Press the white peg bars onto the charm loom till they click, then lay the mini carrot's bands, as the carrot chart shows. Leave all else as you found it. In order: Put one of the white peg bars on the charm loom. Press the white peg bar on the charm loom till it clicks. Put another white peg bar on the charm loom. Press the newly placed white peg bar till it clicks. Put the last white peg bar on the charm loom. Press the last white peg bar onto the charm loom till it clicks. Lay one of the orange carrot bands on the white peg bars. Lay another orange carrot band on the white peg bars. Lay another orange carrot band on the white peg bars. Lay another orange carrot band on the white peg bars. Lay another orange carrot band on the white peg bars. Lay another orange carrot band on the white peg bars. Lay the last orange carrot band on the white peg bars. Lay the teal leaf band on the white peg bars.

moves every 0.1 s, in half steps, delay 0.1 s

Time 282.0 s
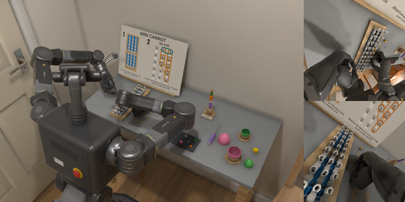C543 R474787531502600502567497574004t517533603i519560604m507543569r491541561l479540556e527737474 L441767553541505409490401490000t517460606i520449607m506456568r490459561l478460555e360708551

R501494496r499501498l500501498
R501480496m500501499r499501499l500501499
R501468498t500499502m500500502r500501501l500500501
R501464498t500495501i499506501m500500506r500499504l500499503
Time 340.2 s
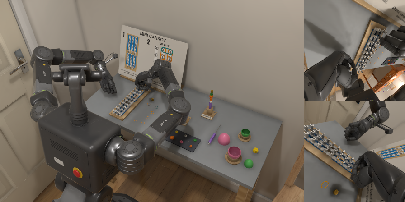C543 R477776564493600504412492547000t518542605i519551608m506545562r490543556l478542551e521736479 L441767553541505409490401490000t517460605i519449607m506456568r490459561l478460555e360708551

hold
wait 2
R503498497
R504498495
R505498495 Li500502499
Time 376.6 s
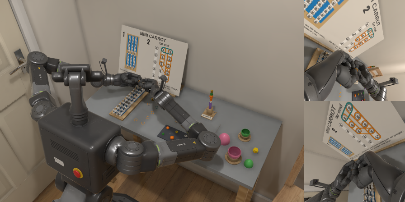C543 R475749550411501545543534583000t518540606i519551608m506544570r490541562l479540556e547749440 L476749549584495446447467422000t518463606i519443608m506456574r490460566l479461559e352714549

L503498497e506492502
L505498497498498501500e514484502
L507498496e516482502
L505498495500500500500e514484502
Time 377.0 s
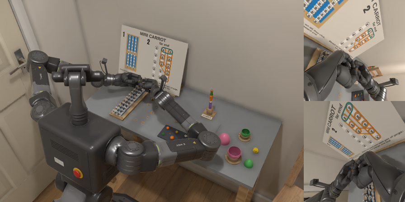C543 R475749550411501545543534583000t518540606i519551608m506544570r490541562l479540556e547749440 L476748550584495446448466422000t518463606i519443608m506456574r490460566l479461559e353712550

L506500493e516484502
Le512486501
hold
hold
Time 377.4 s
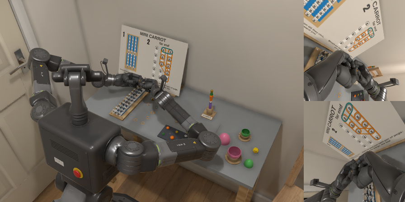C543 R475749550411501546543534583000t518540606i519551608m506544570r490541562l479540556e547748440 L477749549584495446448466422000t518463606i519443607m506456574r490460566l479461559e355709550

Li500500501
hold
L501498496
Li499500501
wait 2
Lt500496500i501505500
L503498497e512492501
Lt500496500e510488501
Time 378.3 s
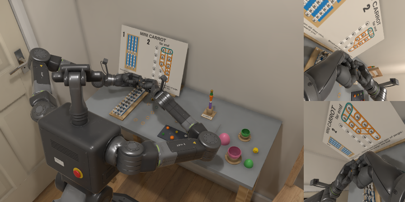C543 R475749550411501546543534583000t518540606i519551608m506544570r490541562l479540556e547749440 L477749549584495446448466422000t518461606i519446608m506456574r490460566l479461559e355709550

Lt500496500i500504500
hold
Lt499496499i500504499
Rt500502500 Lt500499498i500501499
Lt500496497i501504498m500500499r500500499l500500499
Lt501493495i502507496m500500497r500500497l500500497
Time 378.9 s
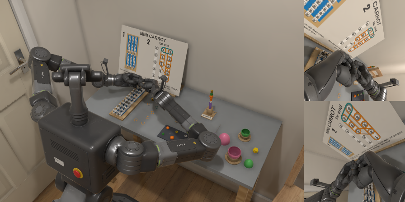C543 R476749550411501546543534583000t518540606i519551608m506544570r490541562l479540556e547749440 L477749549584495446448466422000t518459607i519448608m506456574r490460566l479461559e356708550

Lt501492495i502508496
Lm500500497r500500497
L503496497m500500497r500500497l501499497e510488501
Li496505497m500500497e512484501
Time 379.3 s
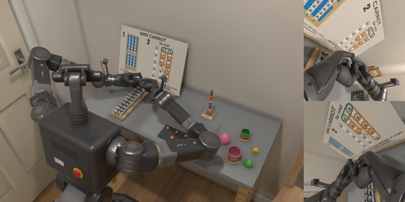C543 R476749550411501546543534583000t518540606i519551608m506544570r490541562l479540556e547749440 L477749549584495446448466422000t520460607i524450607m506456571r490460563l479461557e357708550

Lm500500497r500500497
Lm500500497r500500497l500500498
Lm500500497l500500498
Lm500500497r500499497l500500498
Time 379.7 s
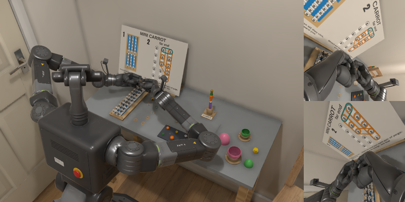C543 R476749550411501546543534583000t518540606i519551608m506544570r490541562l479540556e547749440 L478749549584495446448466422000t517459606i519449607m506456567r490460559l479460554e358706550

Lm500500497l500499498
Lm500499498
Lm500499498r499499499
Ll500499499
Lr499499499
Lr500498499
L501498496
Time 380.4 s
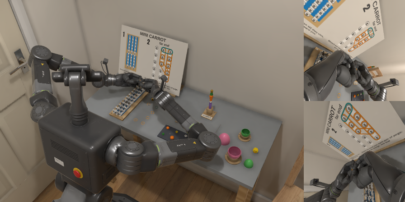C543 R476749550411501546543534583000t518540606i519551608m506544570r490541562l479540556e547749440 L478749549584495446448466422000t517459606i519449607m506455563r490458556l478458551e358706550

L499498498
L496498499
L494498500
L491498502
L491498502
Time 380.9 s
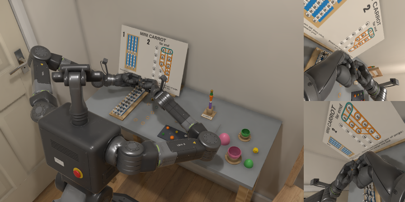C543 R475749550411501545543534583000t518540606i519551608m506544570r490541562l479540556e547749440 L477749549584495446448466422000t517459606i519449607m506455563r490457556l478458550e357706549

L491498502
L491498502
L493498502t501494497i501504497
L496498501t501496498i501503498m500500501l500500501
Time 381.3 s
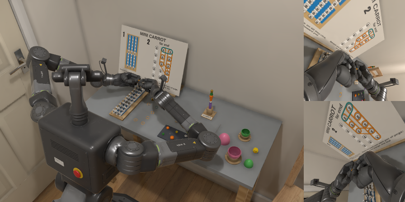C543 R475749550411501545543534583000t518540606i519551609m506544570r490541562l479540556e547749440 L475749550584495446448466422000t517459606i519449608m506455563r490457556l478458550e355707549

Lm500500502r500501501l500500502
Lr500501502
Lm500500502l501501502
hold
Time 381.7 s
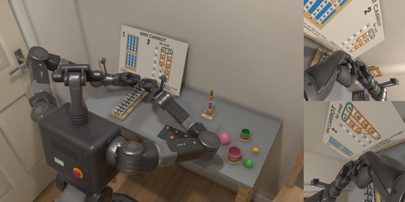C543 R475749550411501545543534583000t518540606i519551609m506544570r490541562l479540556e547749441 L475749550584495446448466422000t517459607i520449608m506455565r490458558l478459552e355707549

Lr500500501
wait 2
Rt500504498i501495497 Lm500501501
Rt501506497i502493495m500500498r500501498l500500498
Rm500500497r500500497
Rl500500498
Rm500500497r500501497l500501498 Lr500500501
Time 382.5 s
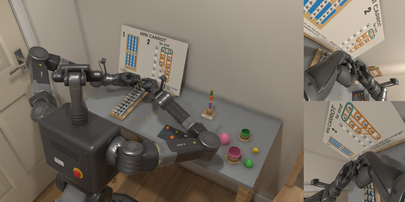C543 R475749550411501545543534583000t518541606i520551609m507544568r490541560l479540555e547749440 L475749550584495446448466422000t517459607i520449608m506456566r490458558l479459553e355707549

Rm500500497r500501497l500501498 Ll500500501
Rl500501498
Rm500501498r499501498l500501498
Rm500501498
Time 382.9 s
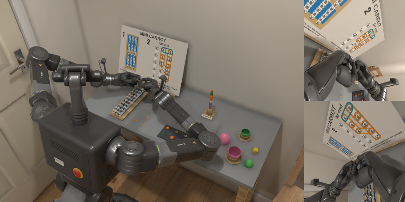C543 R475749550411501545543534583000t518541606i521551609m507544564r490542557l478541552e547749440 L475749550584495446448466422000t517459607i520449608m506456566r490458559l478459554e355707549

L496498499
L494498500m500500501
Rr500501500 L491498502
L491498504
L491498504
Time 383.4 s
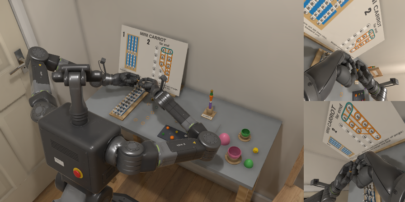C543 R475749550411501545543534583000t518541606i521551609m507545563r490543556l478542551e547749441 L474749551584495446448466422000t517459607i520449608m506456567r490458559l478459554e354707549

L489498503
L491498502
Lt501495498m500500499r500500499l500500499
Lt501494497i500504497m500499498
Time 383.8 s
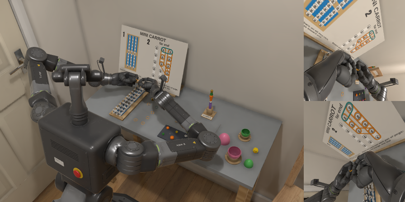C543 R475749550411501545543534583000t518541606i521551609m507545563r490543556l478542551e547749441 L472749552584495446448466422000t517459607i520449608m506456567r490458559l478459554e352707548

Li500505497r500499498l500499498
Lt501493496m500499497r500499498
Li501506496r499499498l500499498
hold
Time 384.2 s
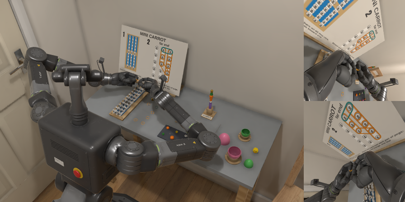C543 R475749550411501545543534583000t518541606i521551609m507545563r490543556l478542551e547749441 L472749552584495446448466422000t517459607i519449608m506455565r490457558l478459552e352707548

Lm500500499
Lr500500499
hold
R502500499499500496500 L500500500503502503500
R504502501500500494500 L499502504507506504500
R503504503500498492500 L500504506512508503500
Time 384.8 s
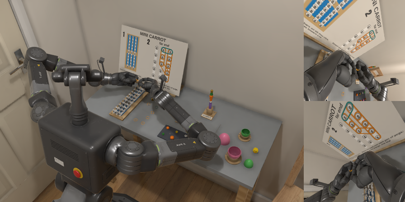C543 R475749550411503545544534583000t518541606i521551609m507545563r490543556l478542551e547748441 L472749552584496445447466422000t517459607i519449608m506455563r490457556l478458551e352707548

R503506503499498489500 L500504506513508504500
R505506505499498487500 L502504507515508504500
R505506505499498487500 L502506507515510506500
R505508505499498487500 L502508507515512506500
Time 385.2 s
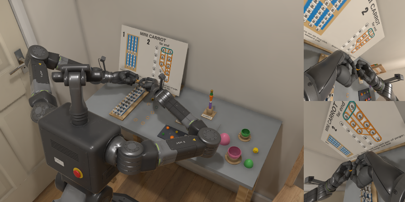C543 R475751551411509544545531584000t518541606i521551609m507545563r490543556l478542551e547745442 L472751553580504440444472422000t517459607i519449608m506455563r490457556l478458551e355704548

R505508505499498487500 L502506509517512507500
R505510505498498485500 L501508511519512507500
R504508507498498485500 L502506509519512505500
R504510507498498483500 L502508509519512505500
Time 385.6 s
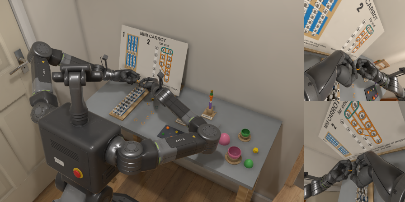C543 R476753553411518543546528584000t518541606i521551609m507545563r490543556l478542551e547742444 L473753555575514435438478424000t517459607i519449608m506455563r490457556l478458551e360700548

R504510507498498483500 L501508511521512506500
R506512508498498483500 L503508511523512506500
R506510508498498483500 L503508511523512506500e518494501
R504512507498498483500 L503508511521512506500e515504504
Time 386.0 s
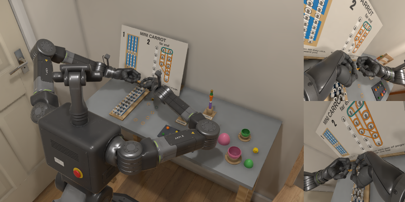C543 R477756555413528541547524585000t518541606i521551609m507545563r490543556l478542551e547738447 L473756557568527432433486427000t517459607i519449608m506455563r490457556l478458551e365696548

R504510507498498483500 L501510511521512508500e515504504
R506510510499498481500 L501508511523510506500e514498502
R506512508497498481500 L503510511523510506500e514500502
R504512507497498481500 L503510511523510506500e516500502
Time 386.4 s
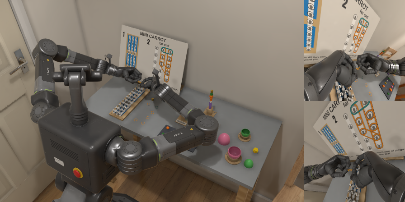C543 R477759557416538539549519585000t518541606i521551609m507545563r490543556l478542551e546734449 L474758560562539432428494431000t517459607i519449608m506455563r490457556l478458551e367696548

R504512507498498483500 L503510511521508506500
R505506505 L501502504515506504500
R504504501499500496500 L500500500
hold
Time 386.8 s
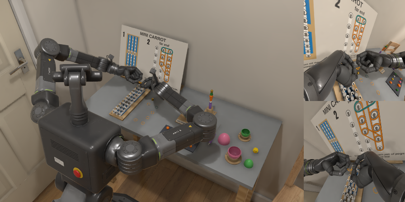C543 R478761559420546538549515586000t519541606i521551609m507545563r490543556l478542551e545732452 L474761561557549434424499434000t517459607i519449608m506455563r490457556l478458551e370696549

hold
R501498496 L498498499
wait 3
R504504501500500492500t500507496i500492494 L501502504510502503500t502492495i502507496e501506502
R505508505500498485500 L502506507517506505500
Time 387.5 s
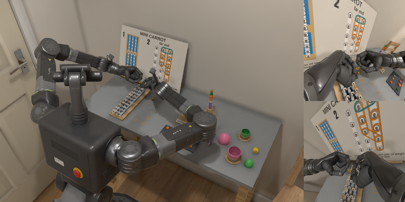C543 R478761559420546538549515586000t519541606i521551609m507545563r490543556l478542551e545732452 L474761561556550434424499435000t517459607i519449608m506455563r490457556l478458551e370695549

R504510509498498483500e491478516 L503510511521506506500
R504510509498498483500 L502508509521506506500
R504512507498498483500 L502508509521506506500t499493496i496505497e512500501
R504512507498498483500 L502508507521506506500i496504497e508504502
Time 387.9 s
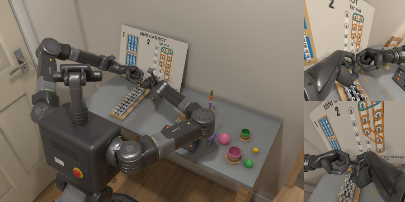C543 R479764561424554536549511586000t519541606i521551609m507545563r490543556l478542551e543728455 L474763564552560439422504438000t519458607i525450608m506455563r490457556l478458551e372695549

R504510507498498485500 L504508507521506508500t499494496e508504502
R502508507498498485500 L502506507519504507500t501494496i499506496
R502508507498498485500 L502506509519504505500t502493496i500507496
R502508507498498485500 L502506507519504505500t502492495i501507495
